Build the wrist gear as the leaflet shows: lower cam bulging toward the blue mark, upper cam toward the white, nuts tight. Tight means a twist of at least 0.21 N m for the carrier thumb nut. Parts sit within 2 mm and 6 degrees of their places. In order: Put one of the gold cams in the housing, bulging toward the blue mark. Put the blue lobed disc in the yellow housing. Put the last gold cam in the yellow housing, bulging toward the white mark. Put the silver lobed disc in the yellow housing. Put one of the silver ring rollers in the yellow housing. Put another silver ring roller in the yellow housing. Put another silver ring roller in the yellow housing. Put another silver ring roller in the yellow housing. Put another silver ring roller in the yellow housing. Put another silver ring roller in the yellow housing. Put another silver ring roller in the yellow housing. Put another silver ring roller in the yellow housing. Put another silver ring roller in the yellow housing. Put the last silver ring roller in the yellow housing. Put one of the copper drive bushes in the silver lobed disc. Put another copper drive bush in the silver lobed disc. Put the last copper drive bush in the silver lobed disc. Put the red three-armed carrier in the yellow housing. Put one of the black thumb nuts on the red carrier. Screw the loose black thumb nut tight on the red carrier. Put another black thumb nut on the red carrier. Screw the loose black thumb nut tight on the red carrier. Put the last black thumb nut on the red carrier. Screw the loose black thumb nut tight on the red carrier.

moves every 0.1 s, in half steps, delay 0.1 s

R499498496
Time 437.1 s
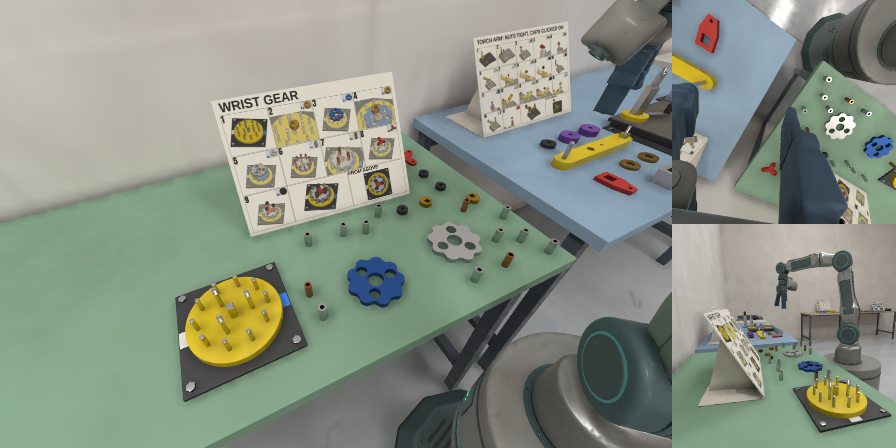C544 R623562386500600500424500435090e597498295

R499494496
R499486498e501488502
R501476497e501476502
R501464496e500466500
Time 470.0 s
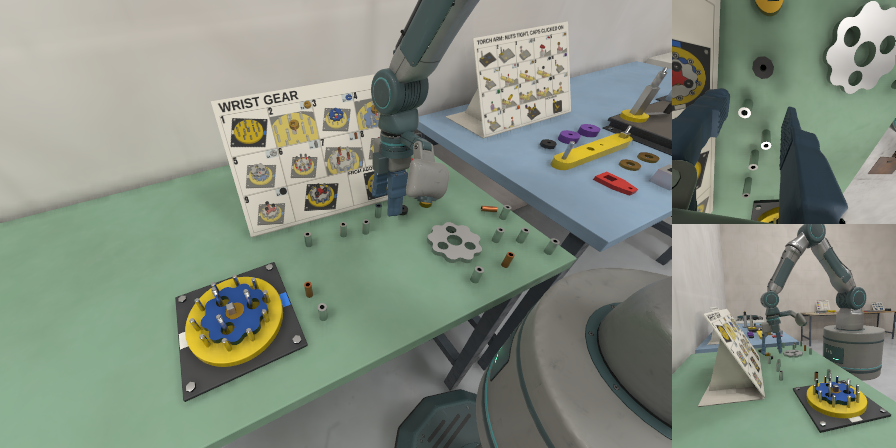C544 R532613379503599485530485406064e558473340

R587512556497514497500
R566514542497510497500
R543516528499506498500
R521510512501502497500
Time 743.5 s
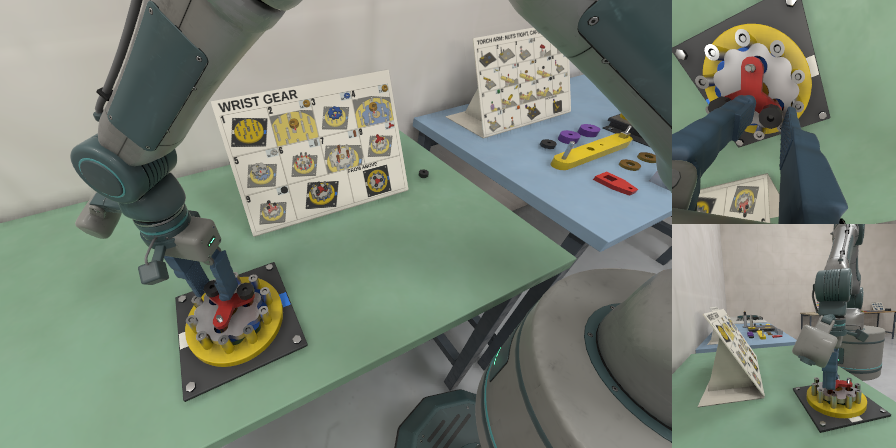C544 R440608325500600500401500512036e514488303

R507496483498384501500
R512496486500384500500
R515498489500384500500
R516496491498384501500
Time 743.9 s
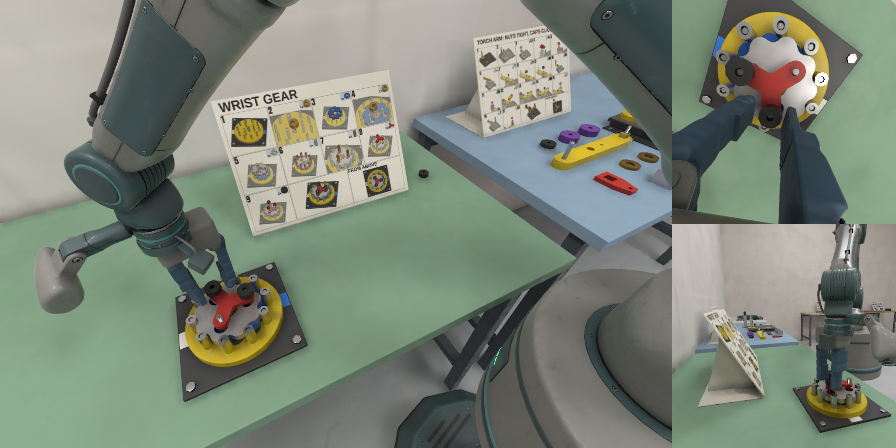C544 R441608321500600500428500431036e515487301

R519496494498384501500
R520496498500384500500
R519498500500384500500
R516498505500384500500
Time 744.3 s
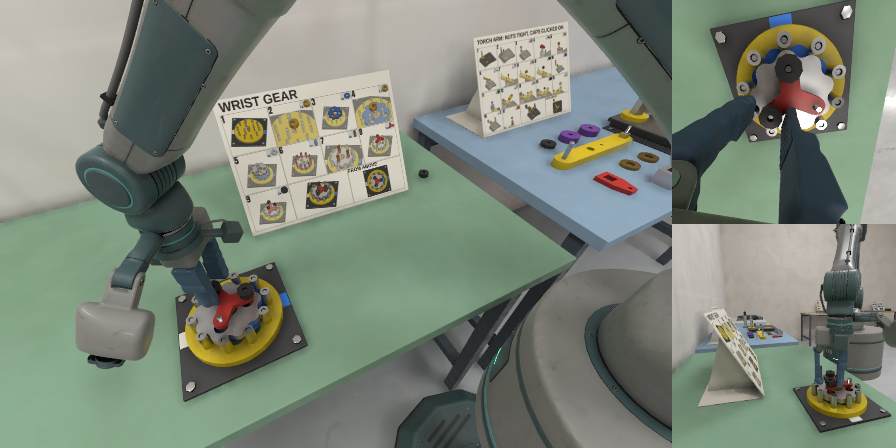C544 R444608320499600500508500400036e517484301

R518498509499384498500
R514496512499384498500
R513496515500384500500
R509498516502384499500
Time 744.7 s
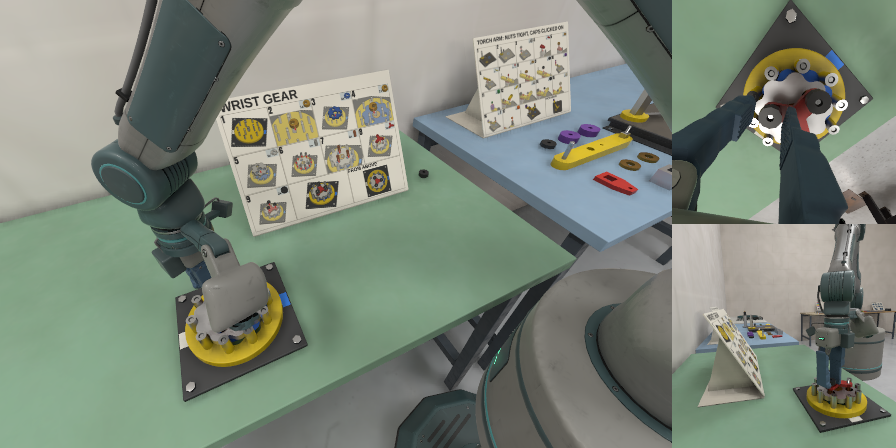C544 R447608322499600499583500444036e518483302

R505498515502384499500
R500498515500382500500
R499496515500382500500
R495496516501384502500
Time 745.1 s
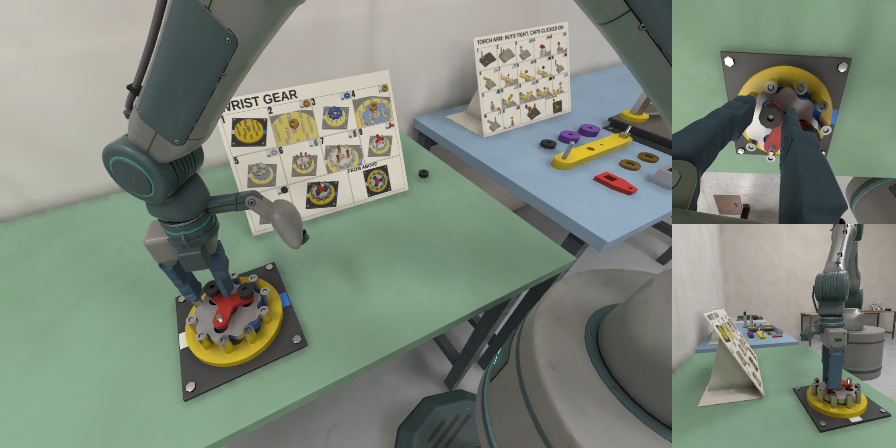C544 R448608325500600499596501529036e519483304

R494496513501392502500
R496498508503434501500
R499496503503478501500
hold
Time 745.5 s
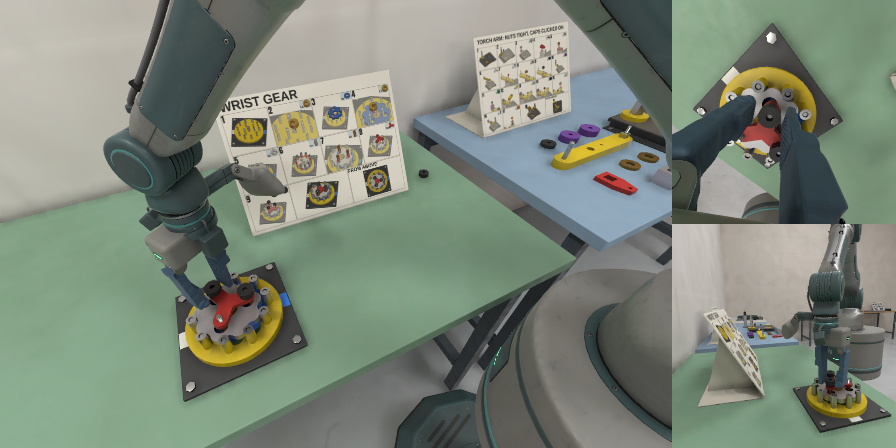C544 R446608328499600500552501586036e518484305

R504496499
R504498499500502500481
R501498497
R498496494500500500500
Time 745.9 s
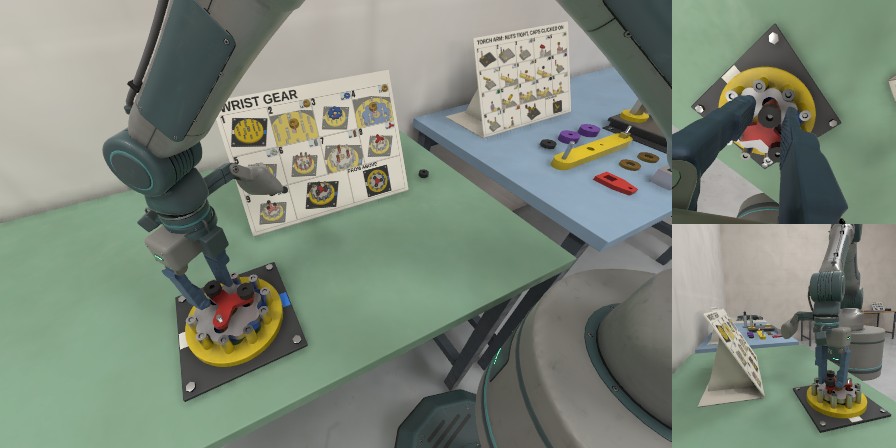C544 R446608328499600500551500586036e518484305

hold
R504494499500508500500
R508494498500550500500
R510494493500594500500
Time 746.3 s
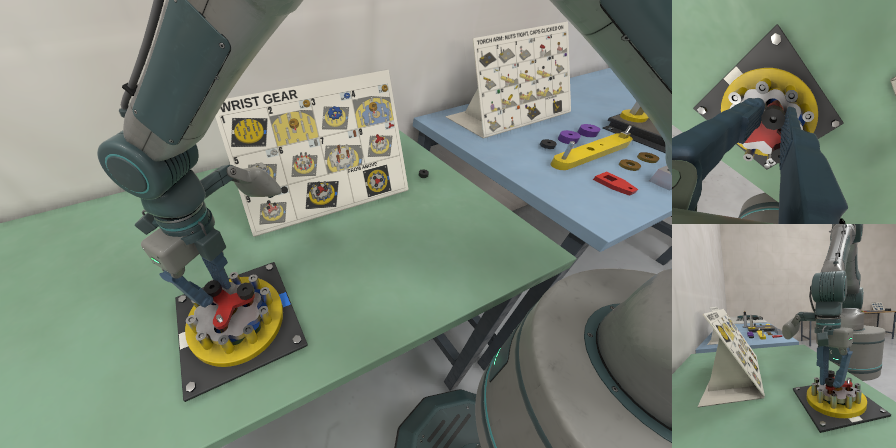C544 R446608327500600500553500585025e517485304

R510494491498614501500
R509494489498616501500
R505494488500616500500
R502494487500616500500
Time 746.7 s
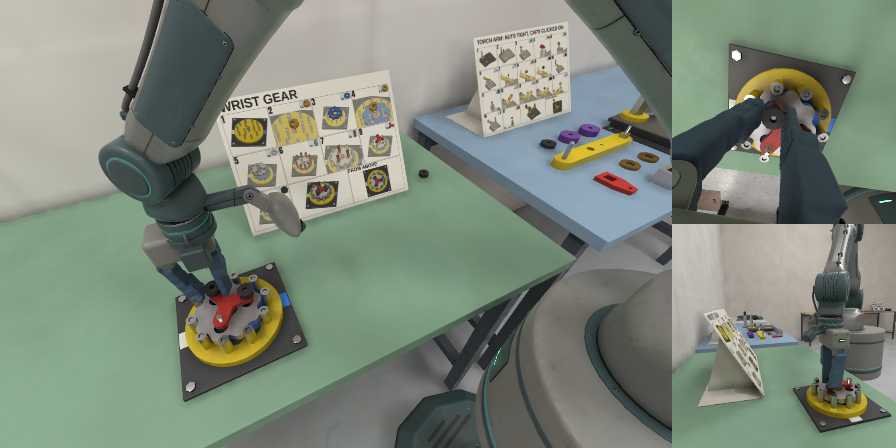C544 R447608325500600500597500522025e518484303

R500494487499616503500
R496494489499616503500
R494494489499616503500
R493494492499616503500
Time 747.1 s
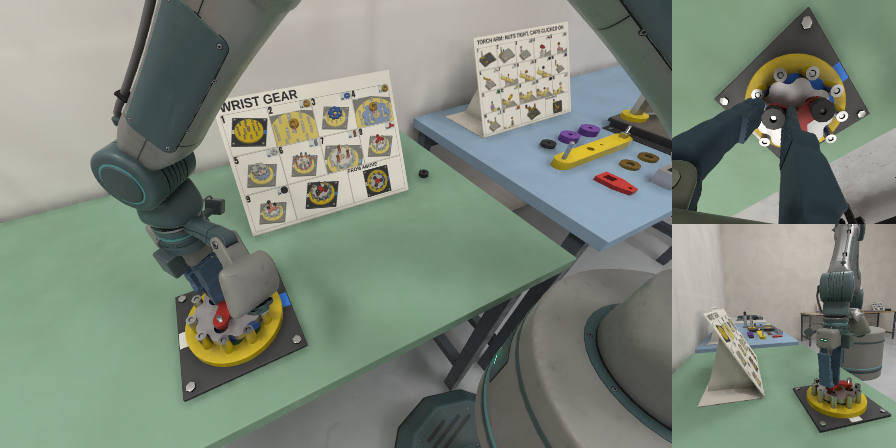C544 R446608322500600500579500439025e518483302

R492494494501616502500
R491494497501616502500
R490494501501616502500
R490494503501616502500
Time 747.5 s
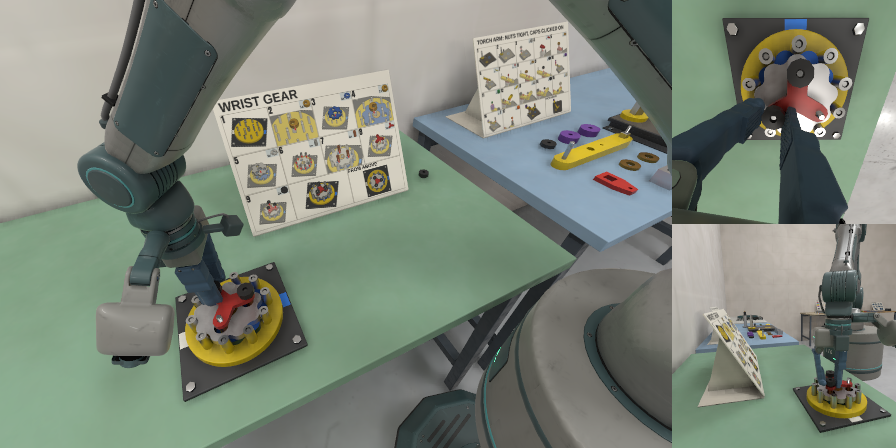C544 R444608321500600500502500400025e516485301

R492494507501616502500
R492494509501616502500
R495494510501618502500
R497494511501618502500
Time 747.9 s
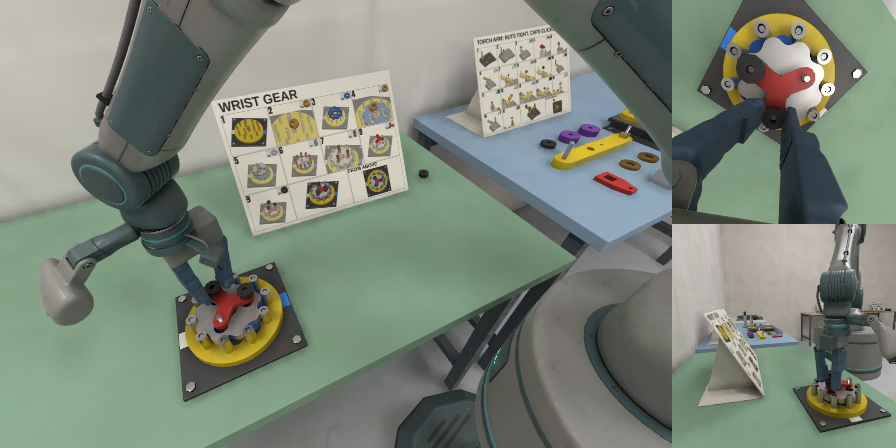C544 R441608322500600500424500435025e515487302

R500494513502616499500
R502494514502616499500
R506494513502616499500
R508494512502616499500
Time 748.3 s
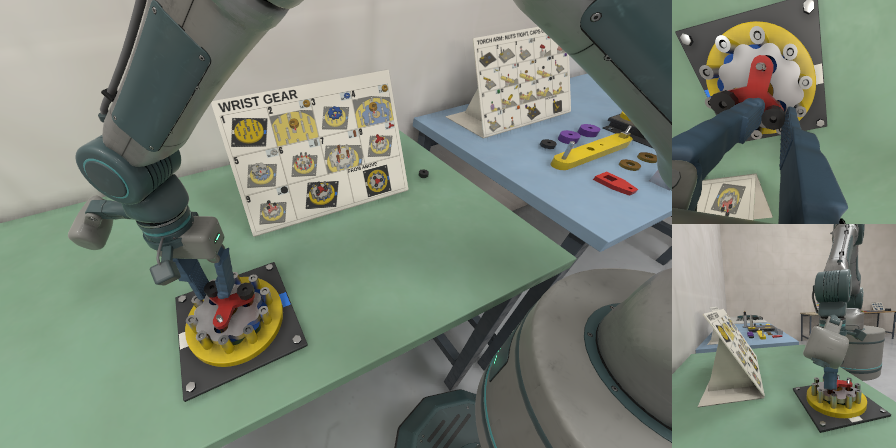C544 R441608325499600499402499519025e515487304

R512494511502616499500
R513494508500616500500
R514492506499616498500
R514492504499608498500
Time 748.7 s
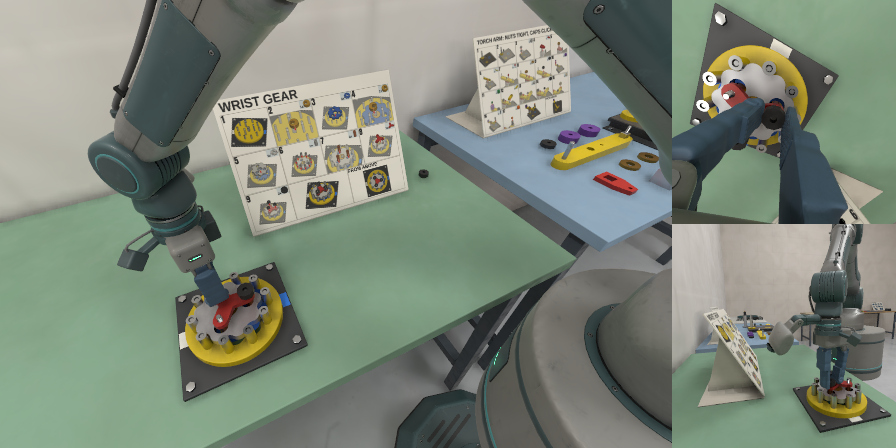C544 R442608327499600500453500588025e516486305

R511492503499566498500
R504492501499522498500
hold
R503492501500500500500
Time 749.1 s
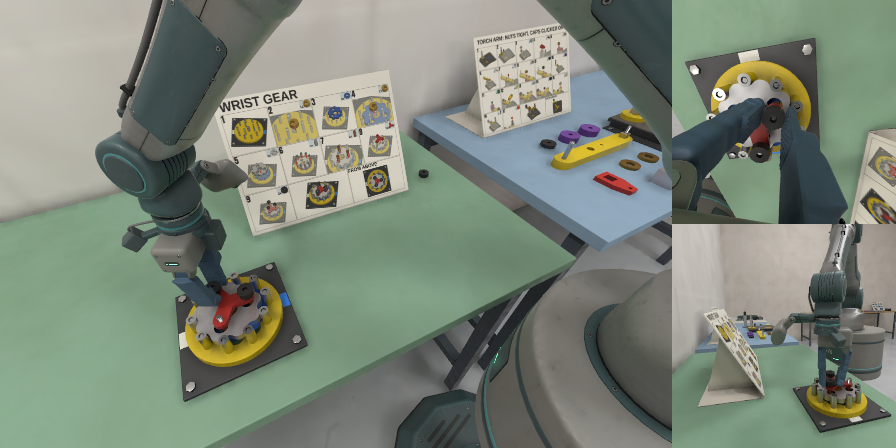C544 R444608327499600500503500600025e517486305

hold
hold
R503492501500500500515
R503492501500500500510
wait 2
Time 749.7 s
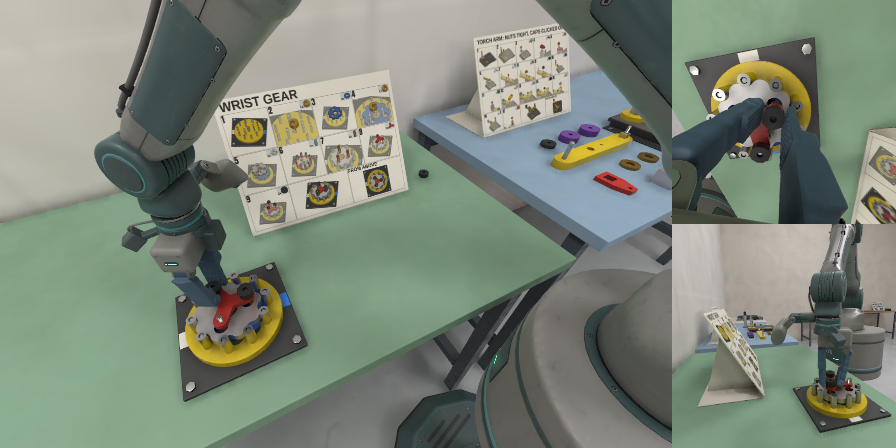C544 R444608328499600500503500600031e517486305

hold
R503500501
R502498506500492500500
R497498503500452500500
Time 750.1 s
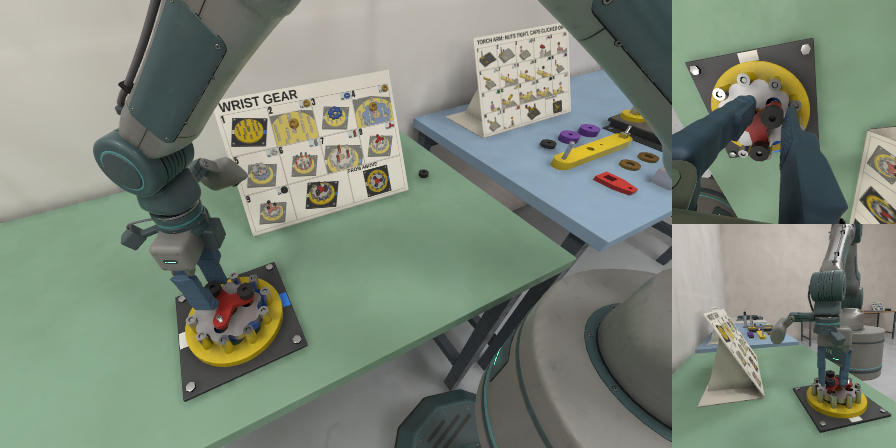C544 R444608328499600500503500600036e517486305

R491498499500410500500
R489498493500390500500
R489496491500388500500
R490496488501388502500
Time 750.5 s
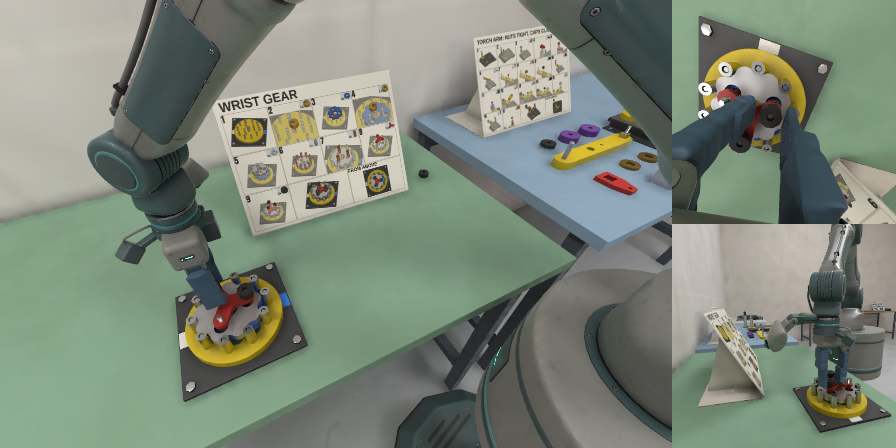C544 R442608328500600500449500586036e515487305

R494496487499388503500
R498496486498388501500
R499498484500388500500
R503498482500388500500
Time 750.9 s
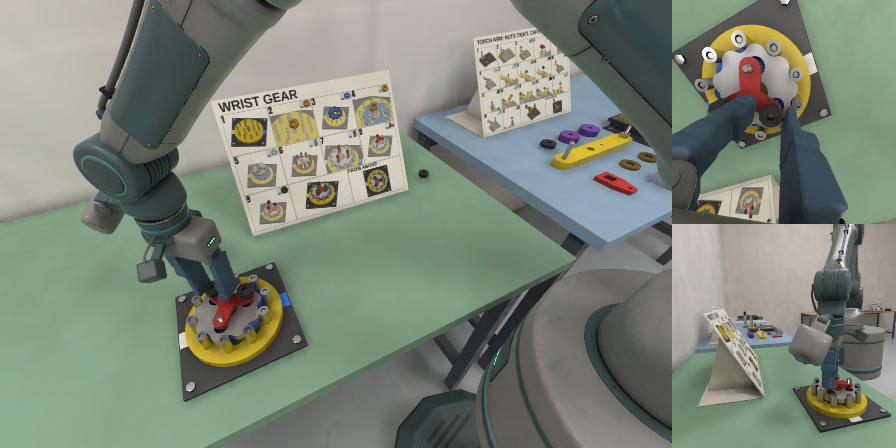C544 R440608325500600500402500518036e515488304

R507496483498390501500
R510496486498390501500
R513498489500388500500
R516496491500388500500
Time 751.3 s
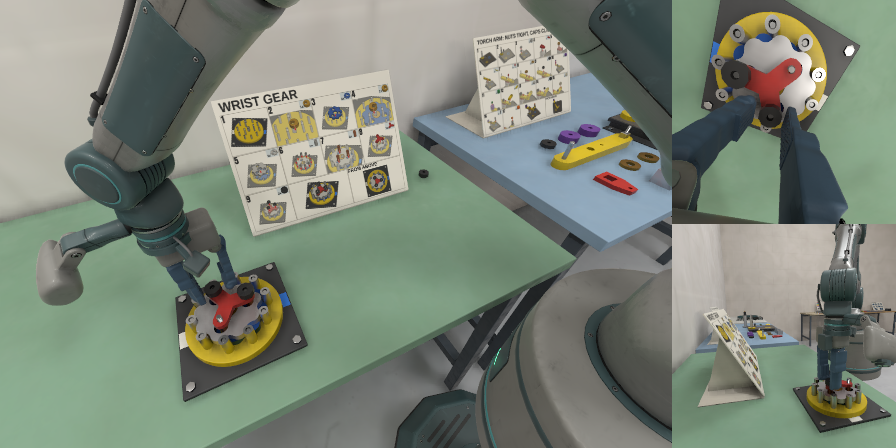C544 R440608322500600500422500438036e515487302

R518496492498388501500
R519496494498388501500
R518498498500390500500
R518498503502390499500
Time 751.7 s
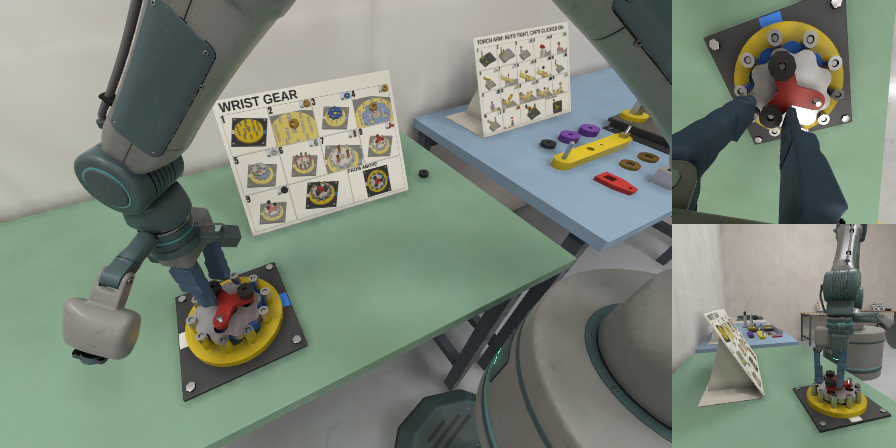C544 R444608320499600500496500400036e517484301

R516496505499396498500
R512496505499436498500
R505496503500478500500
hold
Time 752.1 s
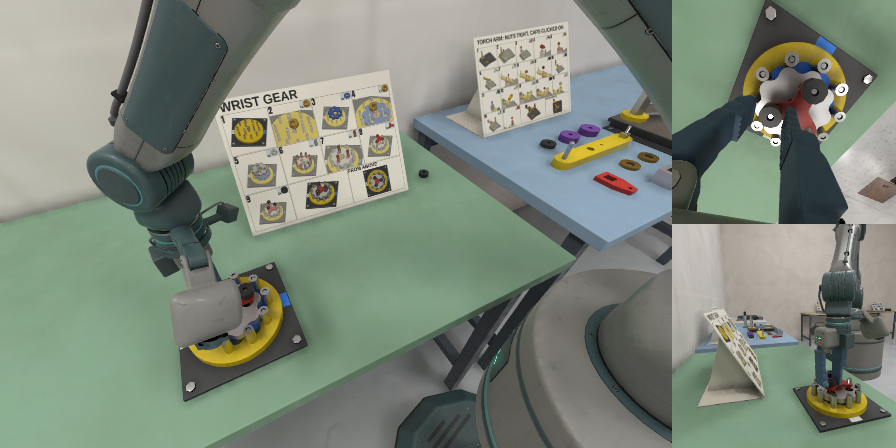C544 R446608321499600500561500421036e518483301

hold
R501498502500502500482
R499498504
hold
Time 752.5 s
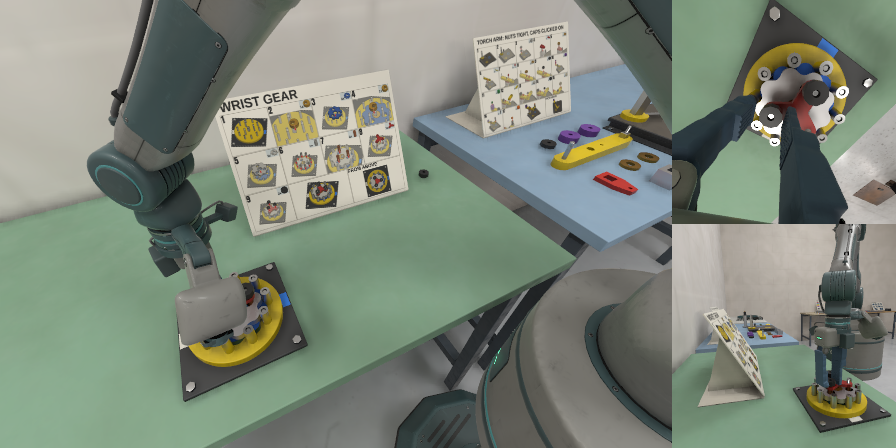C544 R446608321499600500562500422035e518483301

R503496501500508500500
R499496498500546500500
R495496497500586500500
R493496498500604500500
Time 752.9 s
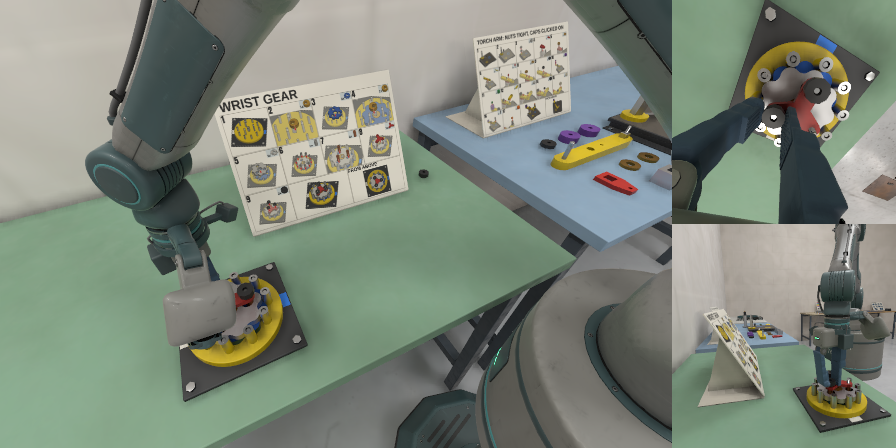C544 R445608321500600500550500413026e517484302

R491496499501608502500
R490496501501610502500
R491496505501610502500
R494496506503608501500
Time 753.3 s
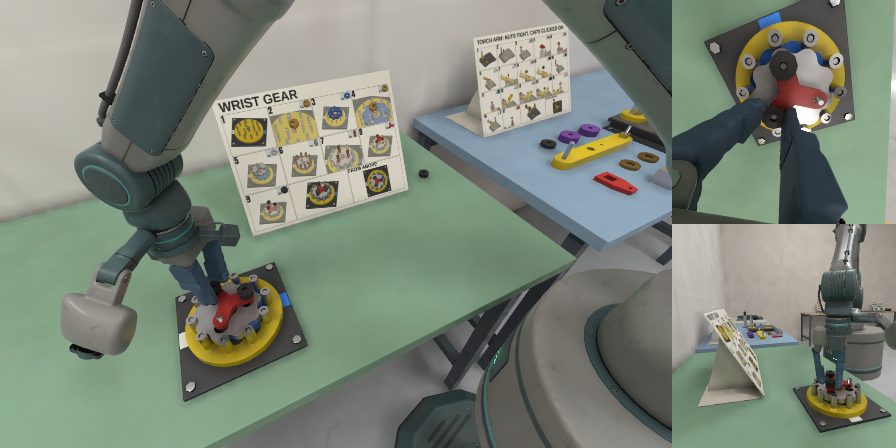C544 R443608321500600499471499404026e516485302

R494496508502608499500
R497496509502608499500
R497496511503608501500
R500496513503608501500
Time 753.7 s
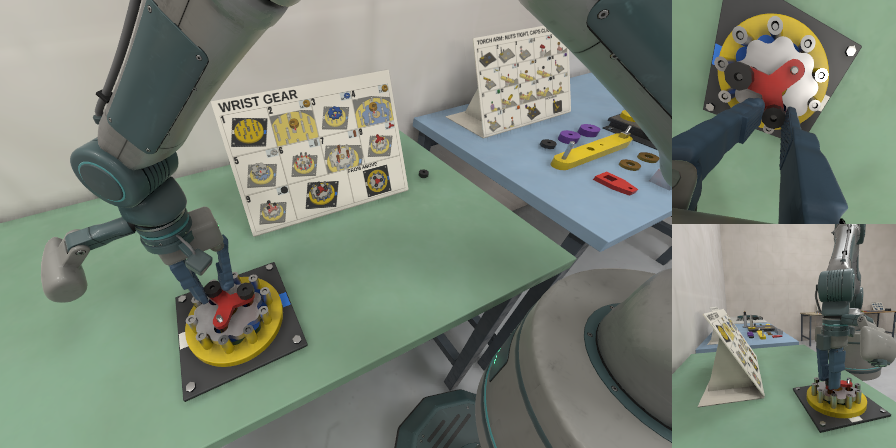C544 R441608323500600499410500456026e515487303

R502496512502600499500
R502496508502562499500
hold
hold
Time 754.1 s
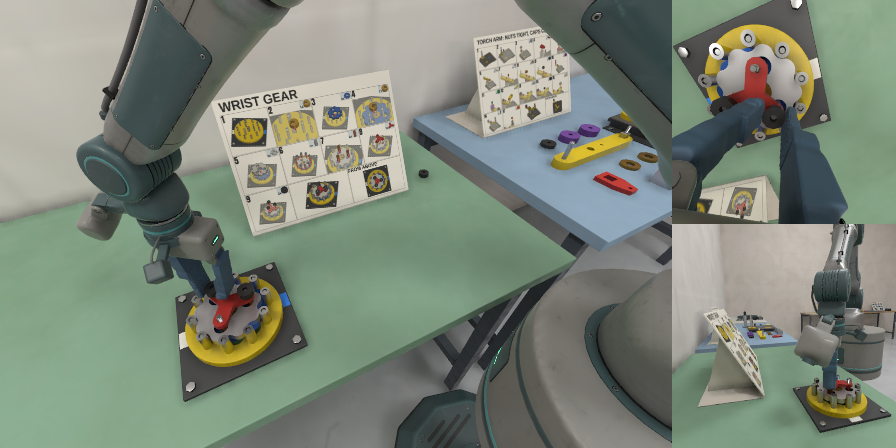C544 R441608325499600499402499522026e515487304

hold
R503496503500538500500
R504496507500572500500
R504496507500554500500
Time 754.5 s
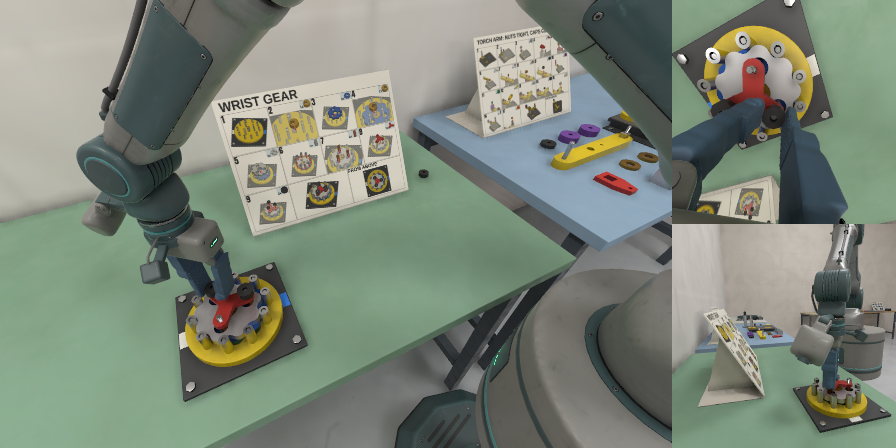C544 R441608325499600500406499534026e515487304

R503496503
R503496501502504499500
hold
hold
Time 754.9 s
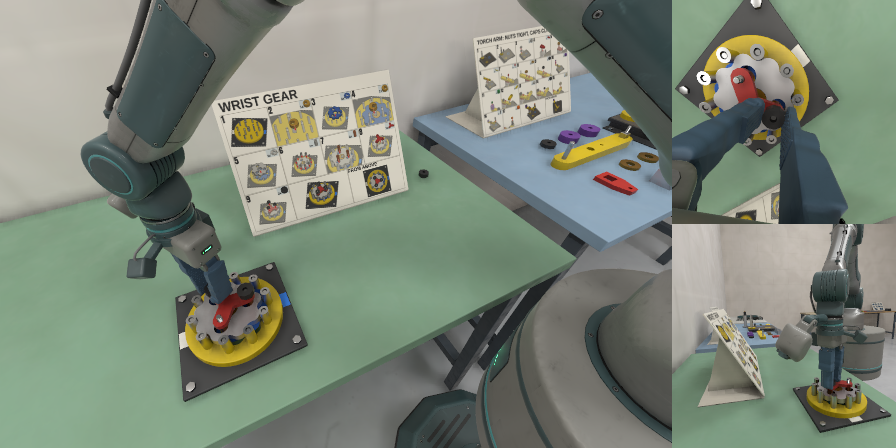C544 R441608326499600500416499555026e515487304

R505496503500520500500
R509496501500544500500
R511496503500570500500
R514496504499592498500
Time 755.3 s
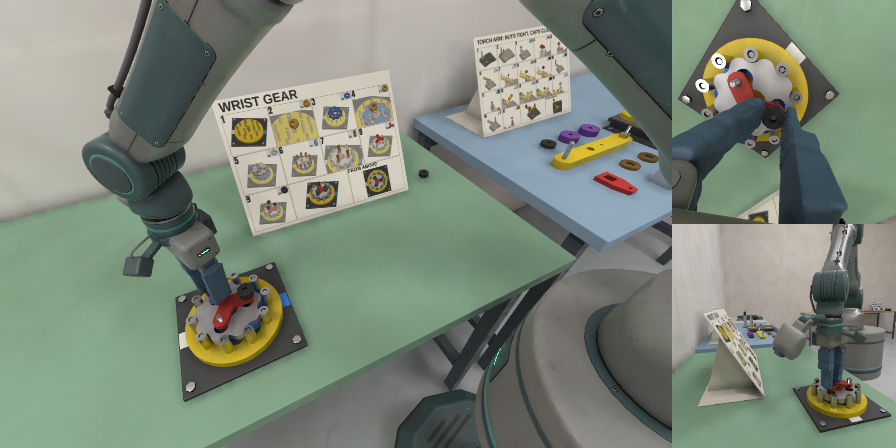C544 R441608326499600500426499567026e516487304

R516496503499602498500
R516496499499596498500
R512496498499560498500
R508496498499522498500
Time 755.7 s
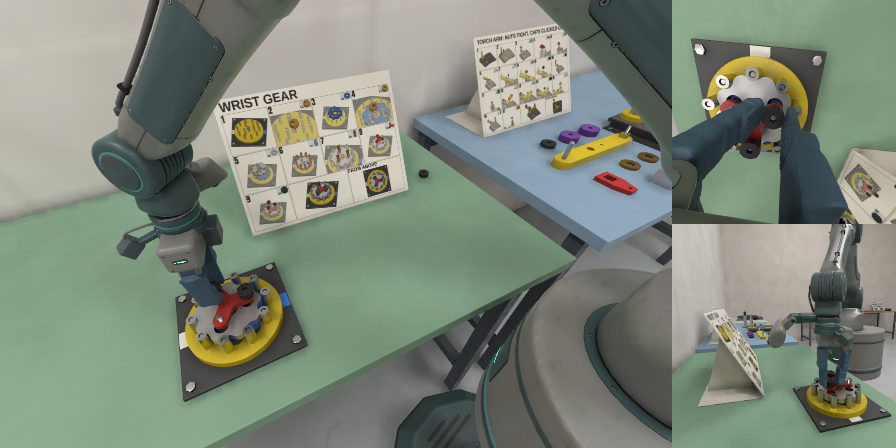C544 R443608327498600500486499599026e517486305

R505496496
hold
R503496497497502499515
R503496497497502499510
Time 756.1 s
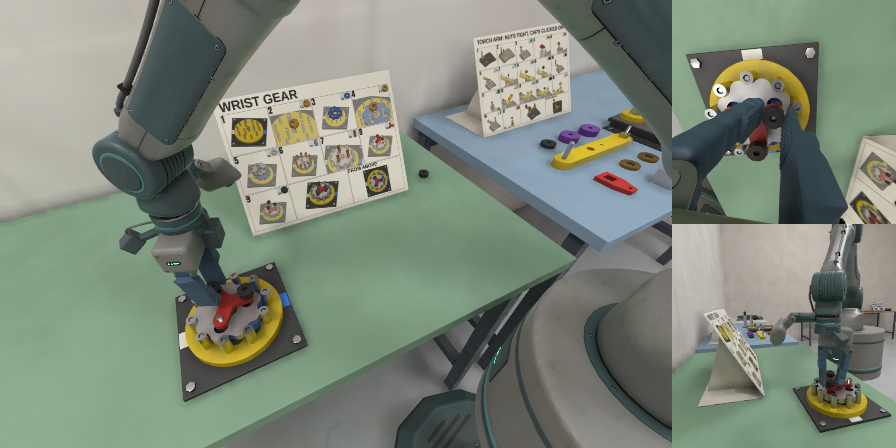C544 R444608327499600501495499600026e517485304

hold
hold
hold
R504494501500500500500
R504488505
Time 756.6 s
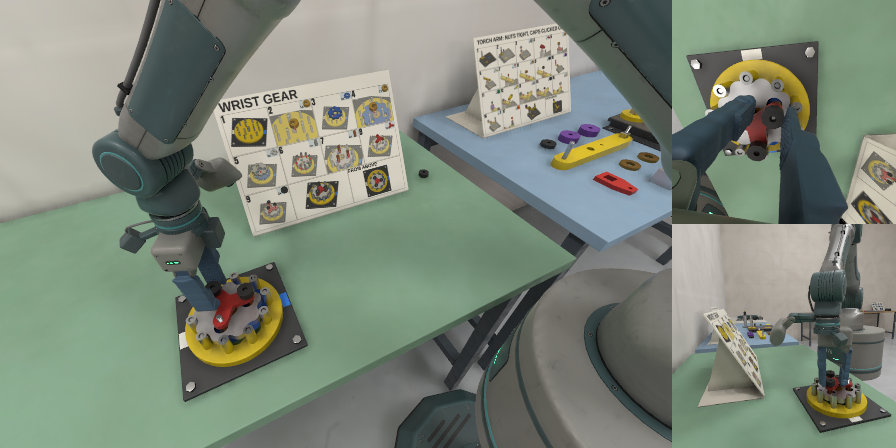C544 R444608327499600500496500600036e517486305

R504468505
R508450506500496500500
R540454519500478500500
R574470535500458500500
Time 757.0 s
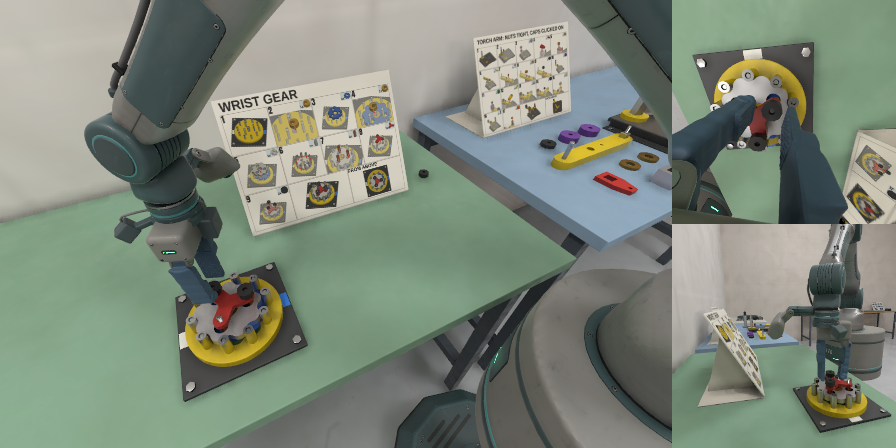C544 R444602328499600500495500600036e519483305

R597486547500440500500
R607498552500430500500
R610504555500424500500
R611504557500420500500
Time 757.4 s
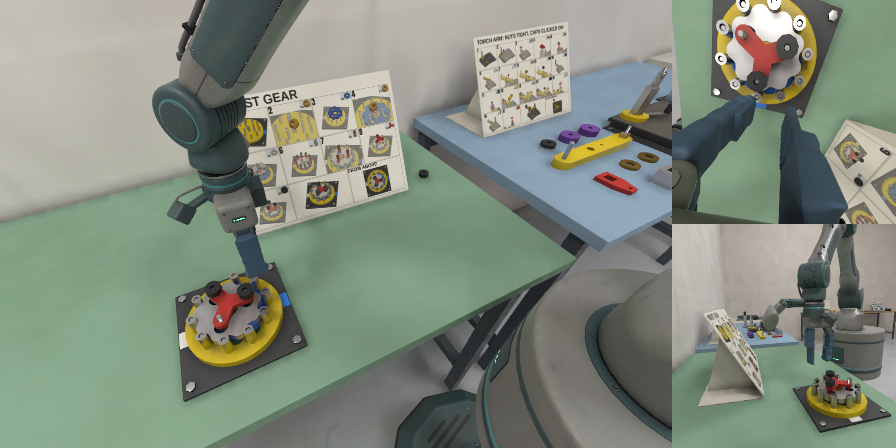C544 R463599338499600500455499589036e530473308

R609504558499418498500
R605504559501418497500
R601504560502418499500
R599504561500418500500
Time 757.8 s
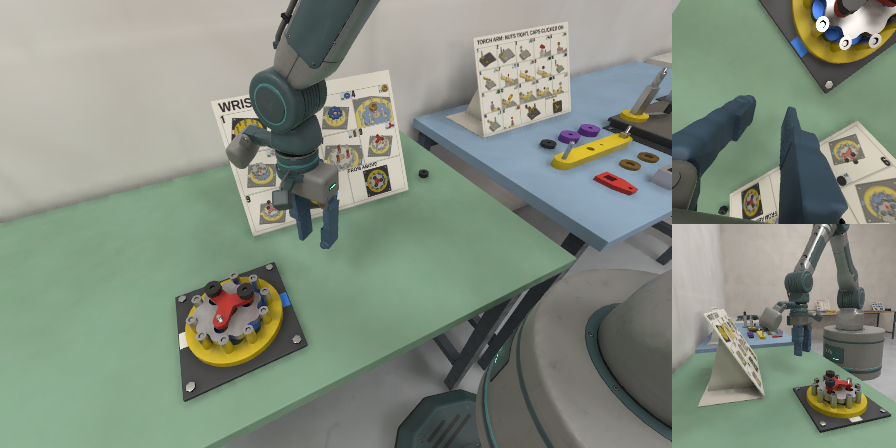C544 R486600350499600500412499547036e542467315

R597506561499420498500
R595508562501420497500
R595506566502422499500
R593506569502424499500
